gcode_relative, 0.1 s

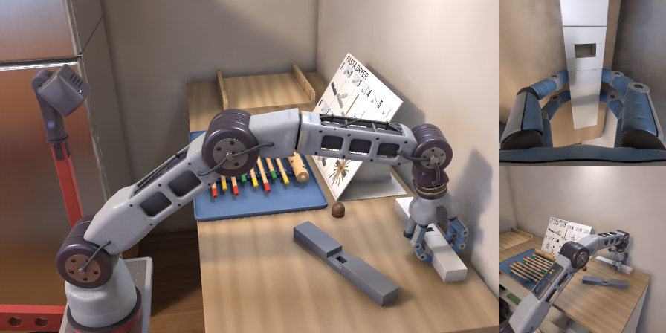R 1060 -131 22, 21 -1 -98, 98 -1 21, 39, tips 18 -26 146, 18 29 146, -18 29 146, -18 -26 146. Camera 568 -958 722, 10 87 -48, 99 -13 -4

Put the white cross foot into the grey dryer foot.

G91 G1 X-3.7 Y0.4 Z12.1 A0.0 B0.0 C0.0 S24.5
